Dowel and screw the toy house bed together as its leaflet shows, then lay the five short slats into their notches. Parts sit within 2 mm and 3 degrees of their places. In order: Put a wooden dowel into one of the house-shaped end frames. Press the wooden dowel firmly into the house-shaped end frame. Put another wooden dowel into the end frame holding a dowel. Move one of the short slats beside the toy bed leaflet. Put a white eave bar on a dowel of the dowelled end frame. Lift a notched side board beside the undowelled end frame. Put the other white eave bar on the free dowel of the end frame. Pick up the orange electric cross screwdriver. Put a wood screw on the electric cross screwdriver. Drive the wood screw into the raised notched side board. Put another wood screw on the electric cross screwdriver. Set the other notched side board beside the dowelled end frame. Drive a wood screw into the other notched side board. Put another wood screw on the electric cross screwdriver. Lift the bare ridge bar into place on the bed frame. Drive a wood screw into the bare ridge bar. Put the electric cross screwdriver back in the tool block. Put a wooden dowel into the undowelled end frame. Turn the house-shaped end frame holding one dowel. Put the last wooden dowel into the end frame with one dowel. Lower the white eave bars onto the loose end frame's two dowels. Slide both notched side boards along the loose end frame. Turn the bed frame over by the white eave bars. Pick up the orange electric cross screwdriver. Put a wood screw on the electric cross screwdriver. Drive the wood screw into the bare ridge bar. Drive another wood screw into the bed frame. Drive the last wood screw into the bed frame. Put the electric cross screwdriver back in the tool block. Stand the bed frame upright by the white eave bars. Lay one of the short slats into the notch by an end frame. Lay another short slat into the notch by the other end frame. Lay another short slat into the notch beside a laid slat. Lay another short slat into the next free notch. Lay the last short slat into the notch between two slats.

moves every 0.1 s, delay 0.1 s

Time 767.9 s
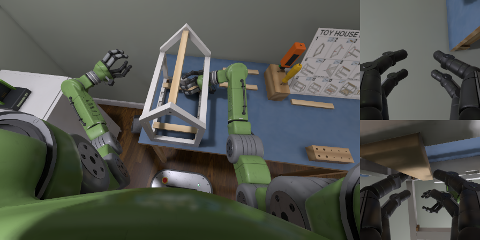C564 R507640373418553524468493406038t518475647i518528646m482525646r482475646e554614281 L436619392574500567500600500040t518528646i518472646m482472647r482528647e433624286

R505489493
R510490489
R516493485
R524495486
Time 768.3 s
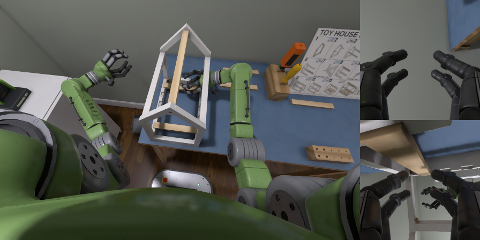C564 R511635369419552525466493406035t518475647i518525646m482525646r482475646e555614277 L436619392574500567500600500040t518528646i518472646m482472647r482528647e433624286

R534497490
R529498495
R514499498
hold
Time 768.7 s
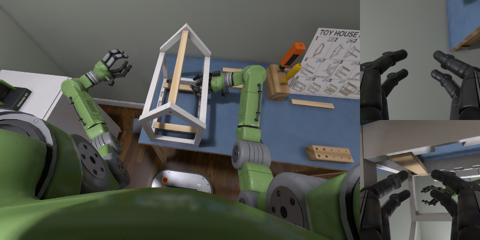C564 R521635367418552525466493406035t518475647i518525646m482525646r482475646e558614276 L436619392574500567500600500040t518528646i518472646m482472647r482528647e433624286

hold
hold
R503499498t500499500i500501500r500499500
R517499497t500495500i500505500m500505500r500495500
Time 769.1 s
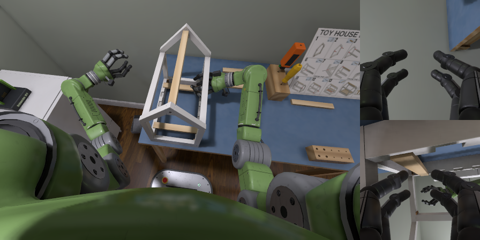C564 R522635367418552525467493406035t518475647i518525646m482525646r482475646e558614276 L436619392574500567500600500040t518528646i518472646m482472647r482528647e433624286

R532499495500501500500
R540494493498507500500
R540486492495514501500
R536469492493521501500
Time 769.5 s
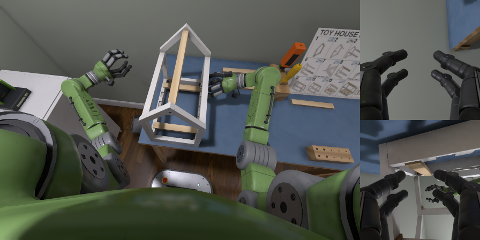C564 R537632364421553532457489410044t518470647i518530647m482530646r482470646e562613272 L436619392574500567500600499040t518528646i518472646m482472647r482528647e433624286

R533453494491526501500
R533446494490527501500
R535447495491526501500
R539450495491525501500
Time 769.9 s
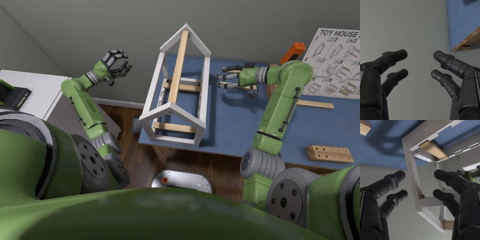C564 R553611363437557553426478436044t518470647i518530647m482530646r482470646e563607266 L436619392574500567500600500040t518528646i518472646m482472647r482528647e433624286

R543452495491525502500e510487506 Le500499501
R547456494491526502500e515490511
R549460495491526501500e517487513
R553466495491526501500e518482514
